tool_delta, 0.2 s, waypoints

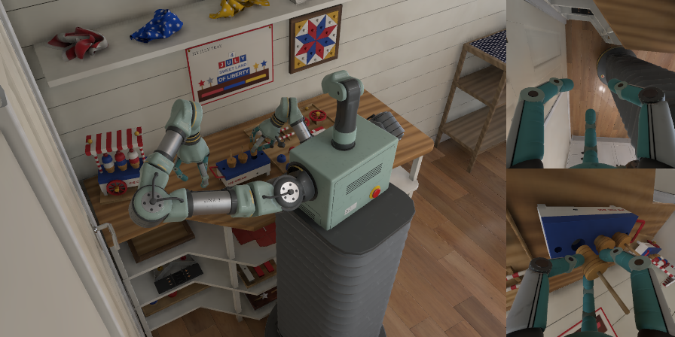R -47 1245 1467, -58 81 -2, -81 -58 -5, 32, tips 0 -19 143, 24 9 145, -25 10 145. L -217 978 1021, 0 100 0, 45 0 89, 60, tips 0 38 147, 33 -18 146, -33 -19 147. Base. Camera 1395, -3 68 73, 100 4 0

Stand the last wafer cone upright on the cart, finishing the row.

R500492508500500500485t500501499i487497495m512497495 L500500500501500501501t500500499i500499501m500500500 B500500500
